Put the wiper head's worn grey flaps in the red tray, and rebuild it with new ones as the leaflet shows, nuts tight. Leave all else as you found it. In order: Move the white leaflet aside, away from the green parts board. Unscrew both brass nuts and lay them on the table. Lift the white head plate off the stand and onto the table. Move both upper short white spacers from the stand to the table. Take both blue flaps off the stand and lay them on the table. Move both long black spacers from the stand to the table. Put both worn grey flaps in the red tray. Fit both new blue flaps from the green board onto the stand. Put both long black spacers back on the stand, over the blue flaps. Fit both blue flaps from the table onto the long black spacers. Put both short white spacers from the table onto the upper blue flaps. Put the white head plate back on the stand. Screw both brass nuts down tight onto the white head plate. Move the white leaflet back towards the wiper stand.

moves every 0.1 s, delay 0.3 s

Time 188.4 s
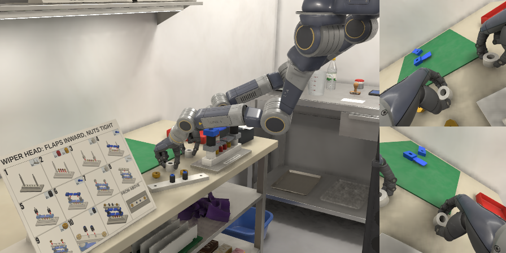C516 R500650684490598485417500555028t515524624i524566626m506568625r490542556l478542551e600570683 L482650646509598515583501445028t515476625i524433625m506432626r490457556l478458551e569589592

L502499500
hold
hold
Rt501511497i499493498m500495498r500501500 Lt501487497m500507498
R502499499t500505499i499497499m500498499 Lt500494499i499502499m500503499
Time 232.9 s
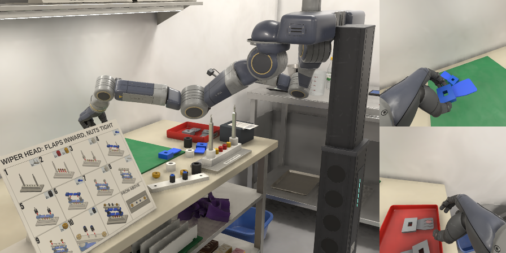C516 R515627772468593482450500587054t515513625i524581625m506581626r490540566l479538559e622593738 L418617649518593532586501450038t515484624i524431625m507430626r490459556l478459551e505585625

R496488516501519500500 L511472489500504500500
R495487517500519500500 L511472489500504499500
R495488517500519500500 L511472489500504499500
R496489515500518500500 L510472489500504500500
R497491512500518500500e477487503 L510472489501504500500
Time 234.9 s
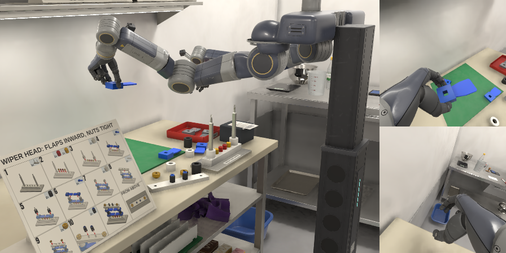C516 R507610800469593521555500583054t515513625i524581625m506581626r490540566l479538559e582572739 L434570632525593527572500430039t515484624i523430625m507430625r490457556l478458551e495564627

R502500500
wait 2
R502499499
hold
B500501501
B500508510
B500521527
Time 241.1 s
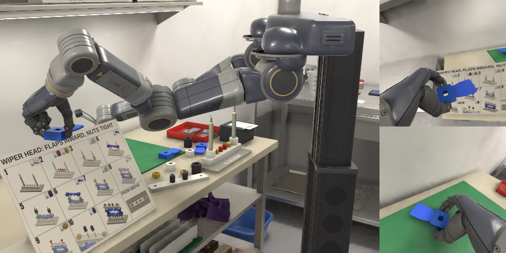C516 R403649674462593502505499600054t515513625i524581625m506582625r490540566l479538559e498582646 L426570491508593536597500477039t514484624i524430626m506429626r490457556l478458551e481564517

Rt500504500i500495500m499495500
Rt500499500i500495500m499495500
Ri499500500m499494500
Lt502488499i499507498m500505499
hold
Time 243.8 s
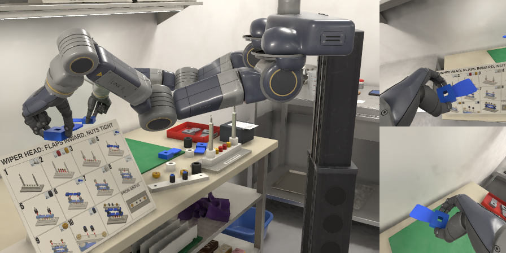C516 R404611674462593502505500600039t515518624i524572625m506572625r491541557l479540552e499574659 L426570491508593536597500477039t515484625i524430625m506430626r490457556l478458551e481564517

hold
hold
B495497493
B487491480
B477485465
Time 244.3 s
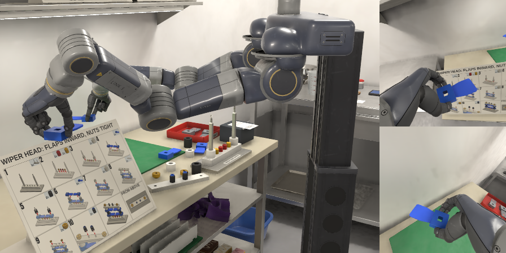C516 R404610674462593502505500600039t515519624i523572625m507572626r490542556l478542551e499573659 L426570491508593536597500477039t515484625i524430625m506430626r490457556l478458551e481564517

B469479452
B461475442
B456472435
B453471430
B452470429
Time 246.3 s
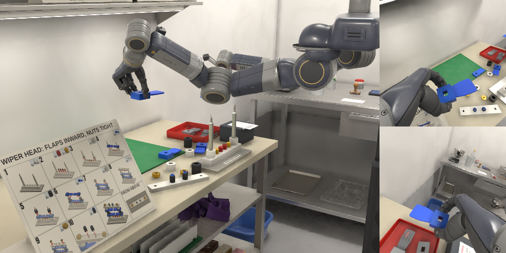C516 R534610764469593521554500584039t515519624i523572626m507572626r490542556l478542551e609573703 L461570594525593527573500431039t515484625i524430625m506430626r490457556l478458551e523564590

hold
R504496487500492500500 L512503510500499500500e511499519
R507493475500485500500 L524507521500498500500e521500534
R509493473500483500500 L529508526t500487498e525506533
R508493474500482500500 L528508525500498500500t500485498i499508498m500505499e525511527
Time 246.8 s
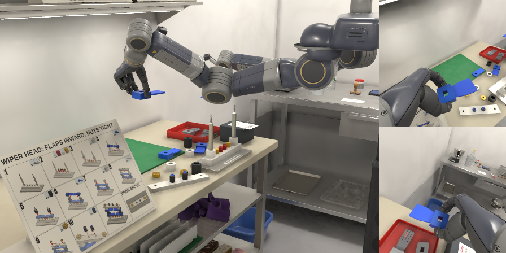C516 R534610764469593520554500584039t515519624i523572626m507572626r490542556l478542551e609573703 L461570595525593527573500431039t515484625i524430625m506430626r490457556l478458551e523564590

R506494474500482500500 L525510524500498500500t500487498i499507498e525515522
R504494474500482500500 L524510524500498500500t501487498e526515520
R504493473499482500500 L524510523500498500500t502488499e527514518
R505493472499482500500 L525510523500498499500e528514516
R506492470500482500500 L526509524e528513515
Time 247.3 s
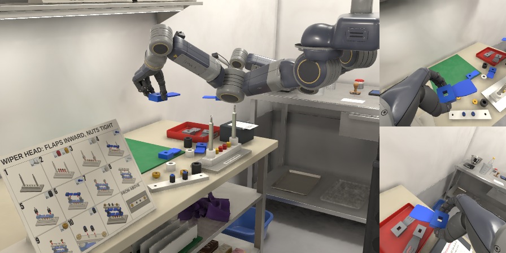C516 R537607751464593510526499597039t515519624i523572626m507572626r490542556l478542551e624582706 L475575608524593528575501434038t514484624i523431625m506429626r490457556l478458551e536568606

R506492468500483500500 L526509524500499500500
R506492468500483500500 L525509524500498500500
R505492469500482500500 L525508524500498500500
R505492469500482500500e513502500 L525509523500498500500
R505492469499482500500 L525510523
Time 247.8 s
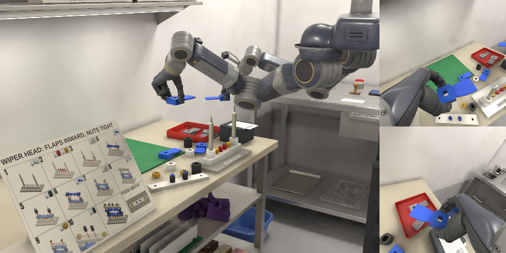C516 R539604736463593499495499600039t515519624i523572626m507572626r490542556l478542551e634587705 L487581620523593529577500436039t514484625i523431625m506430626r490457556l478458551e552576615

R505492469499482500500 L525510523500498500500
R505492469500482500500 L525509523e532510503
R505492471500483500500 L525509523500498499500e532509501
R504493473500483500500 L525509523500498499500e531510499
R504493474500482500500 L524509523501498500500e529510497
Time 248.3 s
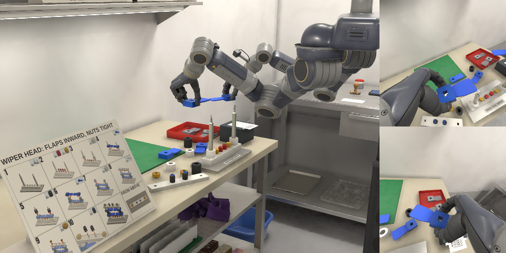C516 R542600719465593486462500592039t515519624i523572626m507572626r490542556l478542551e641589705 L500586634522593529579500439039t514484625i523431625m506430626r490457556l478458551e570584618

R504493473500482500500 L522509521501498500500
R504492473500482500500 L519508517500498500500
R503494472499483500500 L515508513
R502501478499487500500e503501499 L510510508
R502508485500491500500e505503497 L505512503
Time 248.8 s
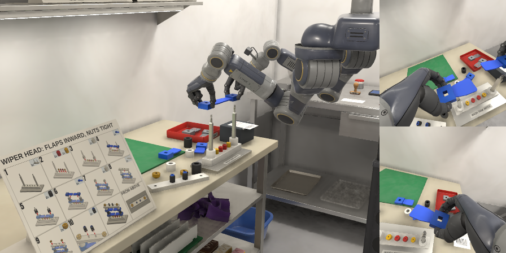C516 R545596702473593475431499572039t515519624i523572626m507572626r490542556l478542551e644589705 L515592649521593531582500443039t514484625i523431625m506430626r490457556l478458551e586589617

R501506492 L502508500
hold
hold
R501500499
hold
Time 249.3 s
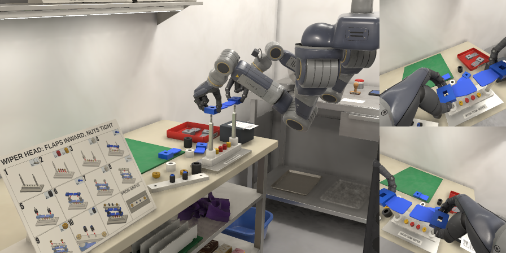C516 R546597693479593469417500556039t515519624i523572626m507572626r490542556l478542551e646590704 L520597653521593531583500444039t514484625i523431625m506430626r490457556l478458551e593593614

hold
L500499498
R500500498 L500499497
hold
hold
hold
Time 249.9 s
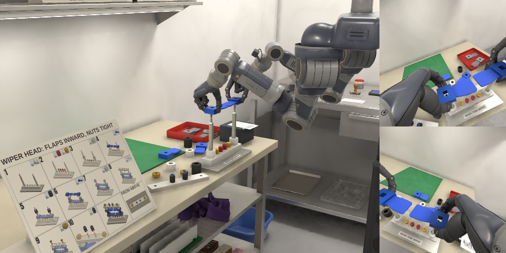C516 R546597693479593469417500556039t515519624i523572626m507572626r490542556l478542551e646590704 L520597653521593531583500444039t514484625i523431625m506430626r490457556l478458551e592593614

R500500499499500501500 L499501499500497500500
R499502499498501502500 L498502500500495500500
R499503499498501502500 L499503500t502487498i500506499m500504499
R499504499 L499504499
R500505498 L500505498
R500504498 L500505498
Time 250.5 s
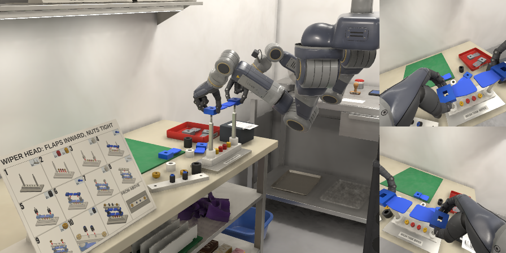C516 R546598693477592468418500557039t515519624i523572626m507572626r490542556l478542551e647591703 L519598654520593531585500447039t514484625i523431625m506430626r490457556l478458551e593594613

R501502498
L501500499
hold
hold
R500507498 L500508498
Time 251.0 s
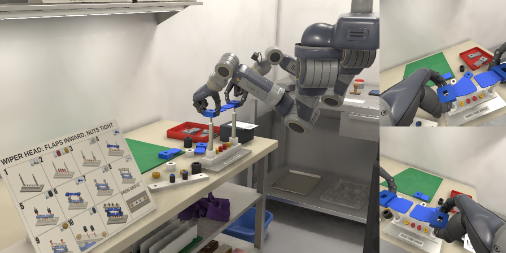C516 R545600693477591467418499557039t515519624i523572626m507572626r490542556l478542551e647593701 L519600654520593531585500447039t515483625i524430625m507429626r490457556l478458551e594595612

R500516498 L500516498
R500517498 L500518498
R500515499 L500515498
R501515499e505506495 L501515498e505505495
R501518498 L501518499
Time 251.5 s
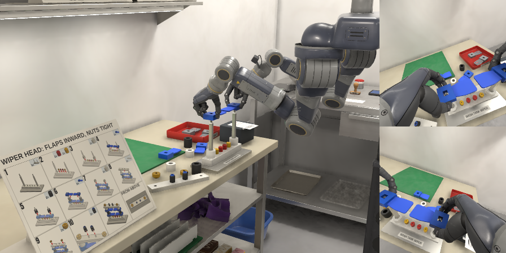C516 R545604693477591467418499557039t515519624i523572626m507572626r490542556l478542551e648596699 L519604654520593531585500447039t515483625i524430625m507429626r490457556l478458551e594597610

R500522499 L500522499
R500526498 L500526498
R500527498 L500527498501499500500
R500527498 L500527499
R501527498e506508489 L500527499
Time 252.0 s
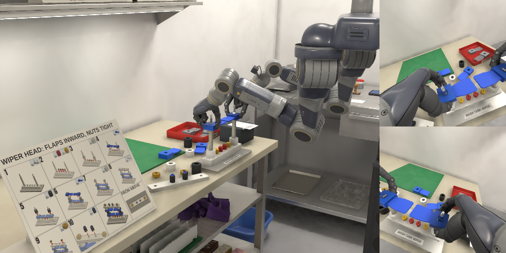C516 R545614693477591467418499557039t515519624i523572626m507572626r490542556l478542551e651600695 L519614654520593531585500447039t515484625i524430625m507429626r490457556l478458551e597601606

R500525498 L500525498500500500500
R500520498 L500520498
R500513498 L500514499
R500507498 L500507498
hold
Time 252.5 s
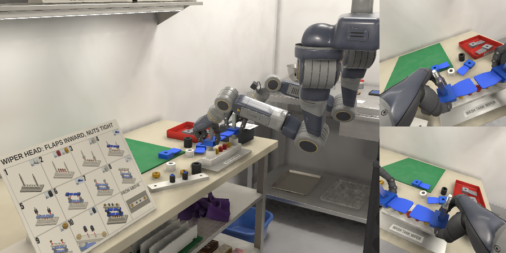C516 R545630693477591467418499557039t515519624i523572626m507572626r490542556l478542551e654606688 L519630654520593532585500448039t515484625i524430625m507429626r490457556l478458551e599607597

hold
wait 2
Rt500507499i500496499m500496499 Lt500494499i499503499m500502499
Rt501500500i500499500m500499500 Lt499500500i500501500m500501500
Rt500499500i500502500m500502500 Lt500502500i500498500m500498500
Rt500498500i500503500m500503500 Lt500502500i500497500m500497500
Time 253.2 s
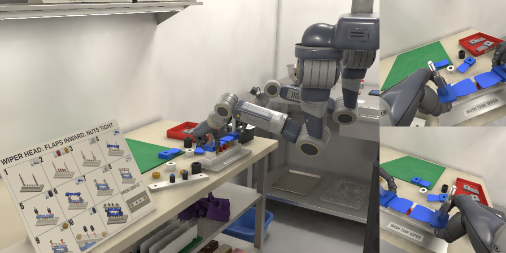C516 R545633693477591467418499557039t514519624i523572626m507572626r490542556l478542551e655607686 L519633654519593532585500448039t515484625i524430625m507429626r490457556l478458551e599609595

Rt500497500i500504500m500504500 L501500499t500503500i500496500m500496500
Rt500494500i500507500m500507500r500499502l500499501 Lt500506500i500491500m500490500r500501502l500501502
Rt501496500r500497503l501497503 Lt500504500m500492500r501503503l500501504
R501499500t501499500m500503500r500499506l501498505 Lt500499500m500495499r500501505l500501503
Ri500501500l500499504 Lr500501503l501501505
Rr500500503l500500502 Lr500499505
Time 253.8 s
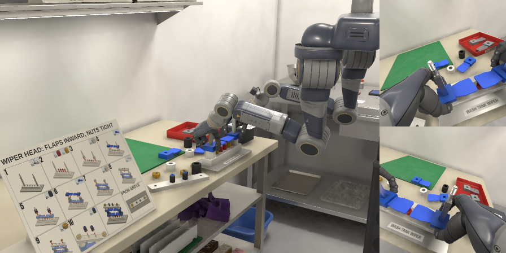C516 R545634692477591467418499557048t514514624i523577626m507577626r490542556l478542551e655607686 L519634654519593532585500448049t515488625i524425625m507424626r490457556l478459551e599609595

Rr500500502l500500503 Lt500498500r500501505l501501504
Rr500500502 Lr500501505e501497504
R500498498r500500502l500500503 L500497498
R500495498r500500502 L500495499l500500501
R501484499r500500502 L500486499
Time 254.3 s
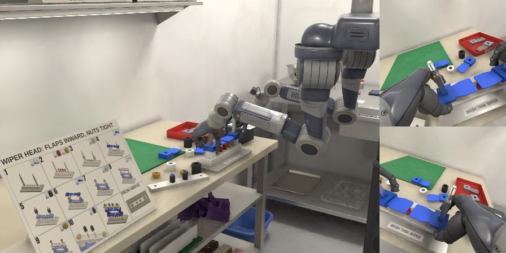C516 R545633693477591467418499557053t515513624i523581626m507580626r490540562l479539556e655607686 L519634654519593532585500448053t515487625i524420625m507419625r490459563l479460558e599609595

R501467499 L501473499m499500500
R500455499e491483523 L501465498
R500453498e489479526 L501463499
R500453499e488478525 L500462499
R500453499e487477523 L500462498
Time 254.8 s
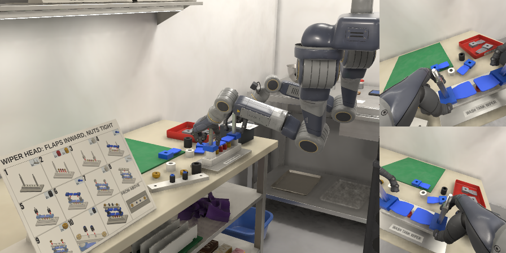C516 R545626693476591467418499557053t515513624i523581626m507580626r490540566l478539559e654605688 L519627654519593532585500448052t515487625i524420625m507419625r490460566l478461560e599606599

R496456500e483475523 L500463498
R488462504500499500500 L500463498
R476475510501498499500 L499471496
R462495516501496499500 L495486492500501500500
R457513518501495499500 L492506488499501500500
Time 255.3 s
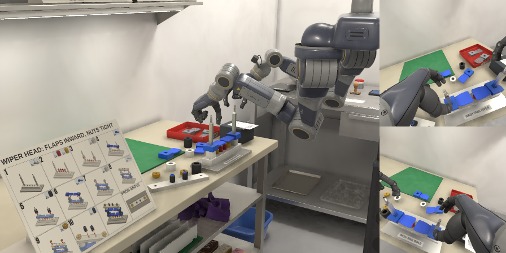C516 R545601693476592467418499557053t515513624i523581626m507580626r490540566l478539559e647593702 L519607654519593532585500448052t515487625i524420625m506419625r490460566l478461560e596598609

R459525517501496500500e474493499 L489524485499501500500e497509491
R463533516502496500500 L489534484e500514486
R467538515502496500500 L490537483500501501500e499517483
R469541514502496500500 L490537483e498517483
R470542513502497500500 L489537482499501501500e497515483
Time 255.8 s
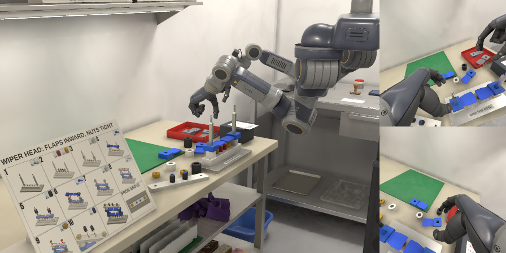C516 R525600702481592466414501551053t515513624i523581626m507580626r490540566l478539559e631584706 L515604649520593530585499447052t515487625i524419625m506419625r490460566l478461560e592597611

R470542513502497500500 L488537483e497513484
R469542514502496500500 L489537484500501501500e497512485
R474541512502496500500 L492535487
R483541508 L495533491
R492531504502499501500 L498524495
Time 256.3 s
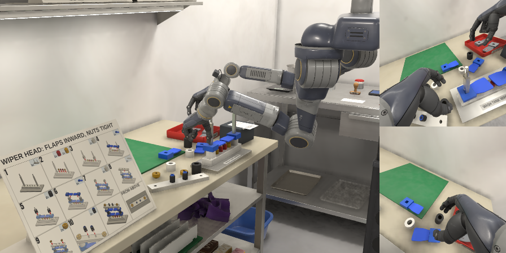C516 R508622710485593467410501544053t515513624i523581626m507580626r490540566l478539559e616583702 L509625641519594529584500445052t515487625i524419625m506419625r490460566l478461560e591605602

R499515501 L501510498
hold
R503501500
hold
R501500499
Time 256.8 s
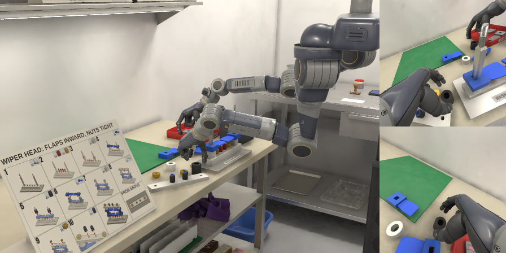C516 R498639714486594468408500539053t515513624i523581626m507580626r490540566l478539559e603582694 L506640637519594529583500445052t515487625i524419625m506419625r490460566l478461560e591610595

hold
L500500500
hold
hold
hold
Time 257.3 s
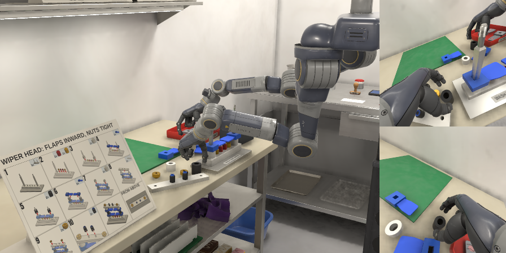C516 R499639714486594468408500540053t515513624i523581626m507580626r490540566l478539559e603582694 L506639637519594529583500445052t515487625i524419625m506419625r490460566l478461560e591610595

R502506500t500502500i500499500m500498499 L501506499499501500500t500498500i500501500m500501500
R502514501501501499500t500507500i500497500m500496499r500500499l501500499 L501514499t500493499i499504499m500503499r500500499l501500499
R501516500t500502500i500499500m500498500r499500500l501500500 L501516499t500498500i500501500m500501500r500499500l501500500
R501514499t500507499i500496499m500496499r500500499l500500499 L501514499t500493499i500504500m500504500r500500499l500500499
R501508498t500499500i500499500m500500501r500500501l500500501 L501508499t500499500i500501500m500500501r500500501l500500501
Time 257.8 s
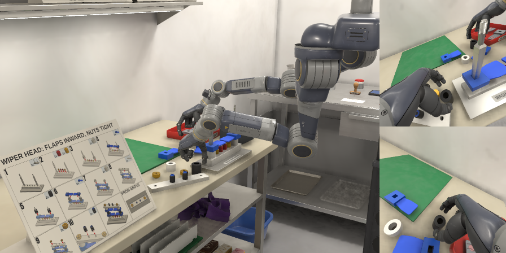C516 R499642715486594468408500540051t515514624i523580626m507579625r490540566l478539559e603583693 L506641637519594528583500444051t515486625i524420625m506420625r490460566l478461560e591610595

Lt500494499i500504500m500503500r500500499l500500499
L501500499t500503500i500499500m501500500r500500501l500500501
hold
Rm500500499
hold
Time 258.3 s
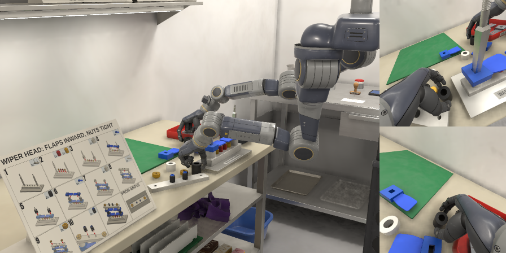C516 R499647715487594469409500540046t515517624i523578626m507577626r490540566l479539559e600583691 L506647637519594528583500444041t515479624i524424625m506423625r490460566l479461559e592611593

hold
R502498499
hold
hold
hold
Rt500505500i500495500m500496500 Lt500495500i500505500m499505500
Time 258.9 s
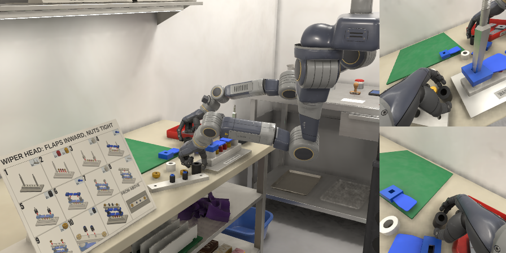C516 R499646715487594469409500540046t515517624i523578626m507577625r490540566l479539560e600583691 L506647637519594528583500444045t515483624i524422625m507423625r490460567l478461560e592612592

hold
Ri500495500m500496500 Lm500505500
Rt500504500i500494500m500496500 Lt500497500i500505500m500505500
Rt500504500i500495500m500496500 Lt500497500m500505500
Rt500504500i500494500m500496500 Li500504500m500505500
Rt500499500i500499500m500496501 Lt500500501i500504500m500501500
Rt500499500m500496501 Lt500501500i500504500
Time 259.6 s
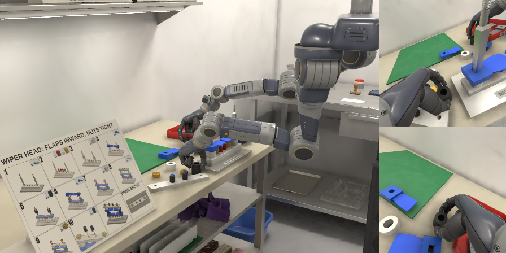C516 R499647715487594469409500541036t515521624i523572626m507573625r490540566l479539560e600583691 L506647637519594528583500444035t515478624i524428625m506429625r490460567l478461560e592612592

Rt500503500i500497500m499500500 Li500504500m500499500
Rt500509499i500495499m500499499r500500499l500500499 Lt500496499i499500500m500502499r500500499
Rt501512498i500494499r500500497l500500497 Lt500491499i499501500m500504499r500500498l501500498
Rt501510498m500497499l501500497 Lt500492499r500500497l501500497
R502488498t501510498i499493499m500495499r500500497 L501490499i500502499r500500497
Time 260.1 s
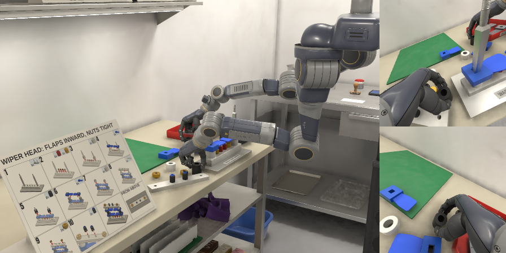C516 R499647715487594469409500541032t515521625i524569626m506568626r490540566l479539560e600583691 L506647637519594528583500444032t515479624i524433625m506431625r490460567l478461560e592612592

R504468497i499493498r500500497l501501498 L501473499t500493499i500504499m500504499r500500497l500500497e496492513
R510455495500501501500m500495498l500500498 L502461501t500492499r500500497e495488519
R519454490500502500500t501511498i499493498r500500497l500500498 L504457502r500500497l501500498
R526456486499503500500t501513497i499493498m499495498r500500497l500500498e532499520 L505455503t501491498m500505498r500500497l501499498
R529455485499504500500l500501498 L504454504l501499498
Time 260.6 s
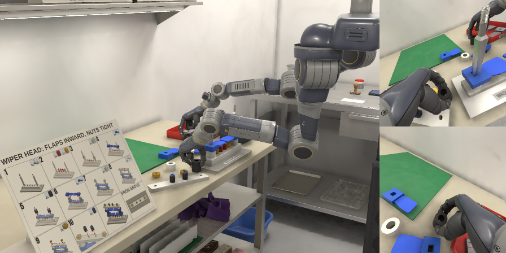C516 R499640714487594469409500541029t515524625i524568626m507568626r490540562l479540556e604583694 L506641637519594528583500444030t515477624i524433625m506432625r490460563l479461557e592610595

R529456485500503499500t502514497r500501497l500501498 L504454505i499504499r500499497l500500498
R529456484500503499500t502513497l500501498 L505454504t500491498l500500498
R529455484499503500500 L505454504e489478524
R530455484499503500500e517491511 L506454505t500490498r500499498e490475524
R532458483500503499500i499492498r499501499l500501499e517490510 L508456508i500505499m500505499l500499499
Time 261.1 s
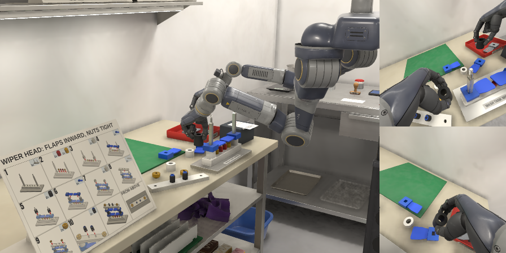C516 R512616708484594470411500546029t515524625i524567625m506568625r490540558l479540553e621583704 L508617640519594528583500444029t516477624i524433625m506432625r490460559l479460554e588603605

R537464481500503499500e518493508 L512460513t500489498r499499499
R540472480499503499500e521498505 L517471518r499499499
R541482479499503500500r500502499e523503501 L521486523m499506498r499498499l500499499
R536493481500502500500 L520499522
R524505486500501499500 L513509513
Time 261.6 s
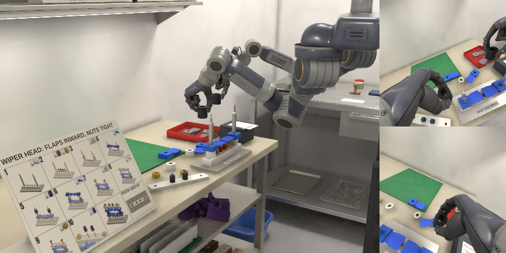C516 R530594700482594472415499552029t515524625i524567625m506568625r490541556l478542551e633580709 L512593644519594528583500444029t515476624i524433625m507432625r490459557l478459552e584591616

R512510492 L506512505
R503506496
hold
hold
hold
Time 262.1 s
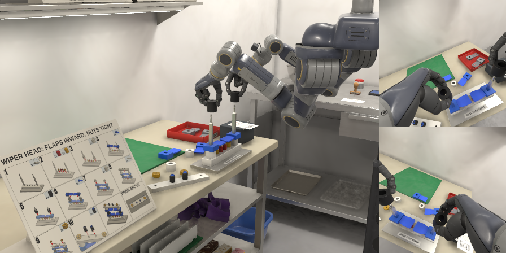C516 R546592692481594472417499556029t515524625i524567625m506568625r490543556l478542551e643585707 L520592654519594528583500444028t515476624i524433625m506432625r490457556l478458551e591592615

hold
hold
hold
hold
R499502498 L499502498
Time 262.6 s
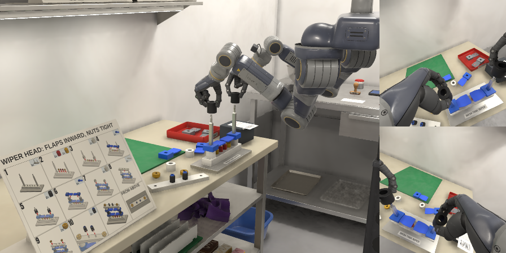C516 R546592692481594472417500556029t515524625i524567625m506568625r490543556l478542551e643585707 L520593654519594528583500444028t515476624i524433625m506432625r490457556l478458551e591592615

R499505499 L499505499499500501500
R499509499 L499509499
R500512498 L500514499
R501516498 L501517498
R501518498 L501517498
R500517498e505507495 L500515498
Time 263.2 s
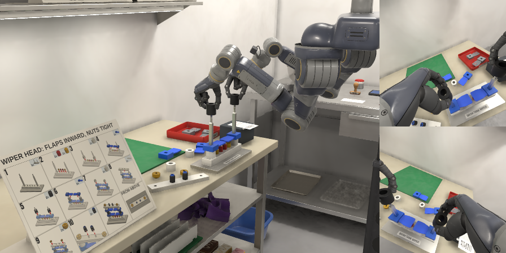C516 R545595692481594472417500555029t515524625i524567625m506568625r490543556l478542551e644586706 L520595654518595527583500444028t515476624i524433625m506432625r490457556l478458551e592593614

R500515498 L500515498
R501516499 L500517498
R501519499 L501519499
R500523498 L501523499e506509490
R500526498 L500526498
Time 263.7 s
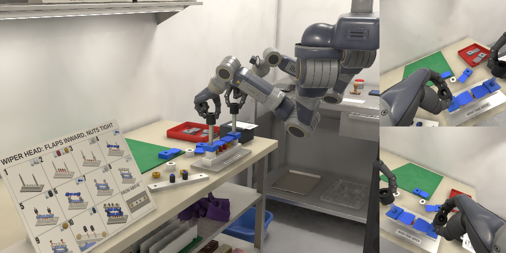C516 R545604692481594472417500555029t515524625i524567626m506568625r490543556l478542551e647591703 L520605654518595527583500444028t515476624i524433625m506432625r490457556l478458551e594599609

R500527498 L500526498
R500525498e506509490 L500525498
R501520498 L500520498
R501514498 L501513498
R500507498 L501507498
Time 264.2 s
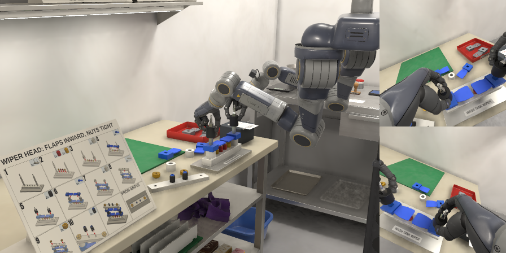C516 R545617692481594472417500555029t515524625i524567625m506568625r490543556l478542551e650599697 L520618654518595527583500444028t515476624i524434625m506432625r490457556l478458551e596604602

L500502499
hold
hold
Rt501506499i499496499m500497499 Lt500495499i499502499m500503499
Rt499500500i500500501m500499500 Lt500499500i500499500m500500501
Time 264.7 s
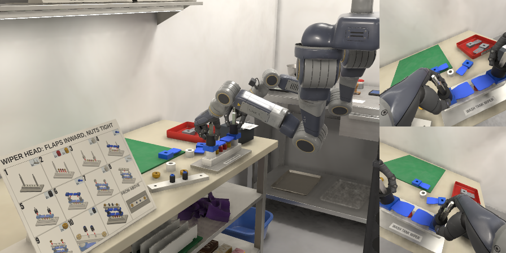C516 R545624692481594472417500555029t515524624i524567626m506568625r490543556l478542551e652601694 L520624654518595527583500444028t515476624i524434625m506432625r490457556l478458551e597607598

Rt500498500i500502500m500502500 Lt500501500i500498500m500498500
Rt500497500i500503500m500503500 Lt500503500i500497500m500497500
Rt500497500i500504499m500504500 Lt500504500i500496500m500496499
Rt500493500i500509500m500508500r500499502l500499501 Lt500508500i500491500m500492500r500501502l500501501
Rt500491500i500511500m500510500r500496503l501497503 Lt500509500i500488500m500490500r501503503l501503503
Rr500499505l500499504 Lt500506500r500501505l500501504
Rr500499504l500499503 Li500495500r500501504l501501503
Rr500502505l500501504 Lr500499505l501500506
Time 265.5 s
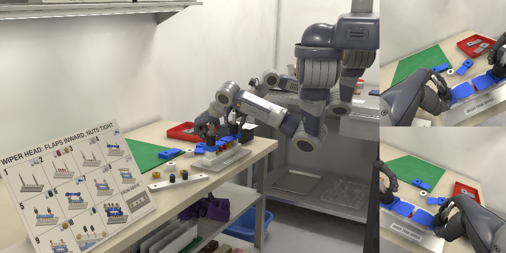C516 R545624692481594472417500555039t515520625i524573626m506573625r490543556l478542551e652601694 L520625654518595527583500444039t515482625i524428625m506427625r490457556l478458551e597607598

Rr500499505l501499505 Lr500501505
Rl501499504 Lr500501504
Rr500499503
Lr500500501
R501498499 L501497499
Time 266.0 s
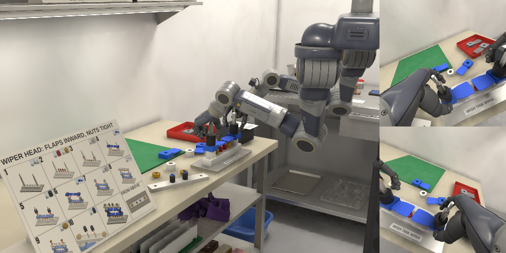C516 R545624692481594472417500555054t515512625i524581626m506581625r490541563l478540557e652601694 L520625654518595527583500444054t515488625i524419625m506419625r490459563l479461558e597607598

R501495499 L501495499
R500485499 L500485498
R500470499 L500470498
R500460498e489481519 L500460498e494482524
R501456498e488477521 L500457499
